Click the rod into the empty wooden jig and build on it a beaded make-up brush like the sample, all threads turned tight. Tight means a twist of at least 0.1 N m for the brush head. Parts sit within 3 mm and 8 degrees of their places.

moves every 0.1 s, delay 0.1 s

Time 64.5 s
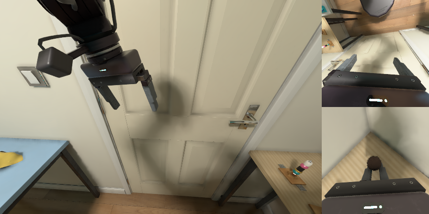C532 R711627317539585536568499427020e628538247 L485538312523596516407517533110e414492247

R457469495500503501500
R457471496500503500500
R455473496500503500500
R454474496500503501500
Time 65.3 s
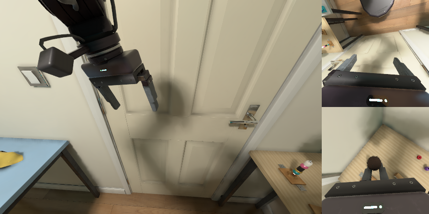C532 R672603315542585533562500421020e615511230 L485538312523596516407517533110e415492247

R461491497500503500500e504510485
R473499498500502501500e508512492
R485504499e508510498
R493504499e505506501
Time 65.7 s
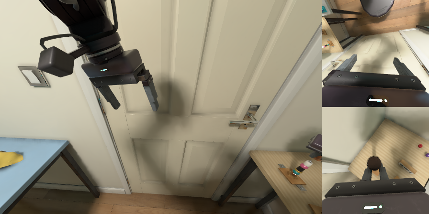C532 R656599314543585531558500419020e615513223 L485538312523596516407517533110e415492247

R497501499
hold
hold
hold
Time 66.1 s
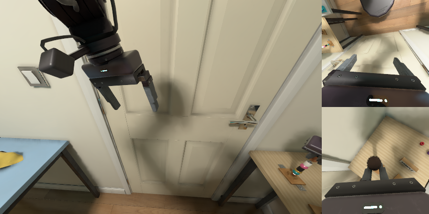C532 R654601313543585531558500419020e615514223 L485538312523596516407517533110e415492247

hold
R500499500
hold
R500499499
hold
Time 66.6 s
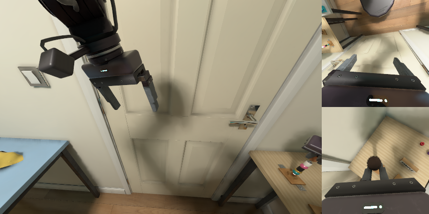C532 R655601314543585531558500419020e615514223 L485538312523596516407517533110e415492247

hold
hold
R499502499500502500500
R499505499500505500500
R499505500500509499500
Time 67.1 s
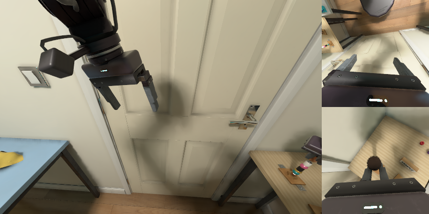C532 R655602314544585529555500417020e616515225 L485538312523596516407517533110e415492247

R499503499500513499500
R499502499500514500500
R499501499500514500500
R499501499500515500500
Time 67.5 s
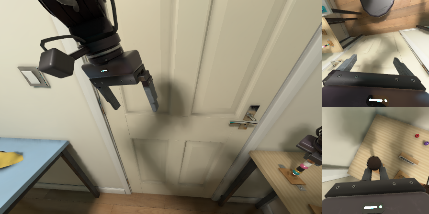C532 R655604314549585521540500408020e618516230 L485538312523596516407517533110e415492247

R499501499500515500500
R499501499500513500500
R499500499500510500500
R499500499500505500500
